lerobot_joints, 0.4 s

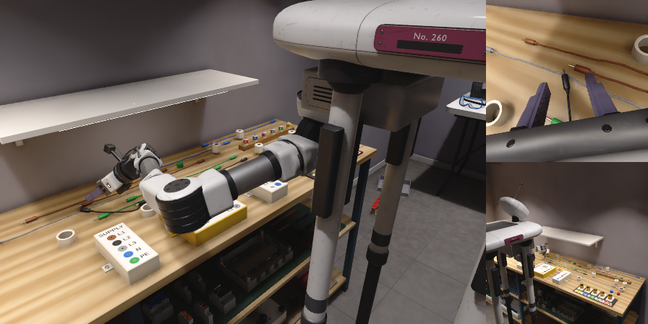R joints -83 81 99 105 154 63 -74, 802 346 68, 64 49 -59, 57 -82 -5, 48. Torso joints 678. Base. Camera -164 662 611, 64 -63 -43, -70 -71 0
{"j1.pos": -83.0, "j2.pos": 81.1, "j3.pos": 99.3, "j4.pos": 105.2, "j5.pos": 153.6, "j6.pos": 62.7, "j7.pos": -73.7, "grip.pos": 44, "t1.pos": 677.8, "forward.pos": 0.0, "left.pos": 0.0, "turn_left.pos": 0.0}

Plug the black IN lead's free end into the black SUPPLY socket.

{"j1.pos": -83.6, "j2.pos": 78.3, "j3.pos": 99.5, "j4.pos": 104.5, "j5.pos": 157.1, "j6.pos": 61.5, "j7.pos": -76.5, "grip.pos": 44, "t1.pos": 677.9, "forward.pos": -0.1, "left.pos": -0.2, "turn_left.pos": 0.0}
